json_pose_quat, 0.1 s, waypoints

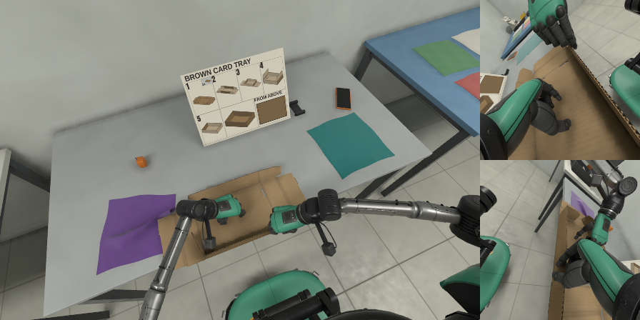R 328 -45 855, 0 -1 -100, 29 96 -1, 3, tips 15 34 125, 16 60 126, 6 44 75, -10 40 66, -21 39 60. L 435 85 818, 0 -1 -100, -6 100 -1, 29, tips 15 -16 124, 15 -78 126, 6 -44 74, -10 -40 66, -22 -39 60. Base. Camera 201 111 1601, 49 -15 -86, -34 -94 -4
{"right": {"position": [0.328, -0.045, 0.855], "rotation": [0.002, 0.146, 0.989, -0.004], "gripper": 0.003, "thumb": [0.015, 0.034, 0.125], "index": [0.016, 0.060, 0.126], "middle": [0.006, 0.044, 0.075], "ring": [-0.010, 0.040, 0.066], "little": [-0.021, 0.039, 0.060]}, "left": {"position": [0.435, 0.085, 0.818], "rotation": [0.000, 0.030, -1.000, 0.003], "gripper": 0.029, "thumb": [0.015, -0.016, 0.124], "index": [0.015, -0.078, 0.126], "middle": [0.006, -0.044, 0.074], "ring": [-0.010, -0.040, 0.066], "little": [-0.022, -0.039, 0.060]}, "base": [0.000, 0.000, 0.000]}

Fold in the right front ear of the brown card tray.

{"right": {"position": [0.306, -0.062, 0.852], "rotation": [0.000, 0.152, 0.988, -0.004], "gripper": 0.002, "index": [0.016, 0.061, 0.125], "little": [-0.021, 0.039, 0.059]}, "left": {"position": [0.435, 0.085, 0.805], "rotation": [0.004, 0.033, -0.999, 0.002], "gripper": 0.030, "thumb": [0.013, -0.019, 0.124], "index": [0.014, -0.084, 0.126], "ring": [-0.011, -0.040, 0.066], "little": [-0.021, -0.039, 0.060]}}
